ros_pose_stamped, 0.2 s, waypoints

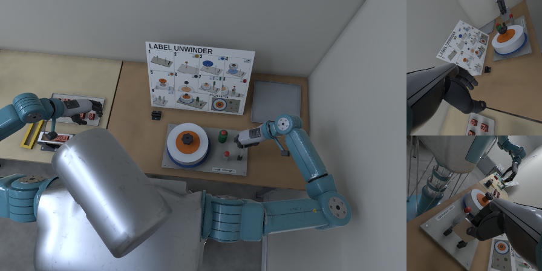R 331 -320 120, -1 6 -100, -9 99 6, 0, tips 16 40 124, 20 54 125, 4 53 125. L 356 257 203, 0 1 -100, -67 75 0, 43, tips 15 -18 124, 21 -76 126, 4 -75 126. Base. Camera 34 -185 1077, 32 3 -95, 10 -100 0
right_pose: {position: {x: 0.3313, y: -0.3197, z: 0.1201}, orientation: {x: 0.045, y: -0.999, z: -0.030, w: 0.005}}
right_gripper: {position: 0.0000}
right_thumb: {thumb_x: 0.0157, thumb_y: 0.0400, thumb_z: 0.1240}
right_index: {index_x: 0.0196, index_y: 0.0538, index_z: 0.1250}
right_middle: {middle_x: 0.0040, middle_y: 0.0529, middle_z: 0.1249}
left_pose: {position: {x: 0.3561, y: 0.2567, z: 0.2030}, orientation: {x: -0.357, y: 0.934, z: 0.002, w: 0.003}}
left_gripper: {position: 0.0428}
left_thumb: {thumb_x: 0.0148, thumb_y: -0.0178, thumb_z: 0.1244}
left_index: {index_x: 0.0212, index_y: -0.0758, index_z: 0.1255}
left_middle: {middle_x: 0.0038, middle_y: -0.0754, middle_z: 0.1259}
base: {forward: 0.0000, left: 0.0000, turn_left: 0.000}

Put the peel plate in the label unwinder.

right_pose: {position: {x: 0.3317, y: -0.3197, z: 0.1204}, orientation: {x: 0.045, y: -0.999, z: -0.030, w: 0.004}}
right_thumb: {thumb_x: 0.0175, thumb_y: 0.0581, thumb_z: 0.1169}
right_index: {index_x: 0.0196, index_y: 0.0416, index_z: 0.1197}
right_middle: {middle_x: 0.0045, middle_y: 0.0468, middle_z: 0.1218}
left_pose: {position: {x: 0.3562, y: 0.2569, z: 0.2032}, orientation: {x: -0.357, y: 0.934, z: 0.002, w: 0.003}}
left_gripper: {position: 0.0423}
left_thumb: {thumb_x: 0.0149, thumb_y: -0.0178, thumb_z: 0.1244}
left_index: {index_x: 0.0210, index_y: -0.0753, index_z: 0.1255}
left_middle: {middle_x: 0.0038, middle_y: -0.0755, middle_z: 0.1258}
base: {forward: 0.0001, left: -0.0001, turn_left: 0.000}
